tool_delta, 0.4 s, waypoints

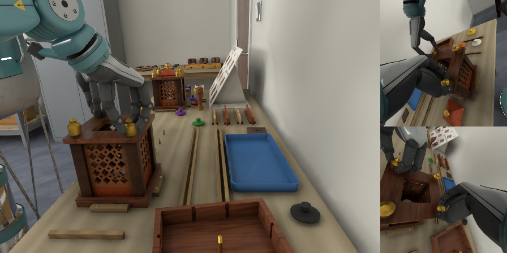R -126 154 452, 0 100 0, 67 0 74, 15, tips 15 32 124, 25 63 125, 6 62 125. L -230 156 573, 0 100 1, -69 -1 72, 19, tips 16 -29 125, 24 -62 126, 6 -63 126. Base. Camera 1153, -2 34 94, 100 5 0

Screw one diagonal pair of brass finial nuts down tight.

R500500500500500501486t503530487i497484495m500488495 L499500500500500604483t500482494i499507497m500509495 B500500500
